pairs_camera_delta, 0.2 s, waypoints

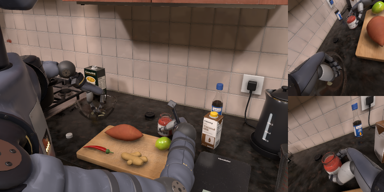R 91 127 991, -57 24 78, 74 -27 62, 52, tips 15 14 124, 24 81 125, 6 81 125, -10 43 56, -22 42 51. L -210 61 1078, 1 92 39, -93 16 -34, 0, tips 14 -39 125, 25 -53 126, 6 -55 125, -10 -43 55, -22 -42 51. Camera 541, 0 -92 -39

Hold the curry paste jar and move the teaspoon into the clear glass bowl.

R: position x=+0 y=+0 z=+0 grip=-15 thumb thumb_x=+2 thumb_y=+31 thumb_z=-7 index index_x=-1 index_y=-15 index_z=-2 middle middle_x=+0 middle_y=-15 middle_z=-3 ring ring_x=+0 ring_y=+0 ring_z=+0 little little_x=+1 little_y=-1 little_z=+1 | L: position x=+0 y=+0 z=+0 grip=+8 thumb thumb_x=+0 thumb_y=+5 thumb_z=+0 index index_x=+0 index_y=-7 index_z=+0 middle middle_x=+0 middle_y=-6 middle_z=+0 ring ring_x=+0 ring_y=+0 ring_z=+1 little little_x=+0 little_y=+0 little_z=+0
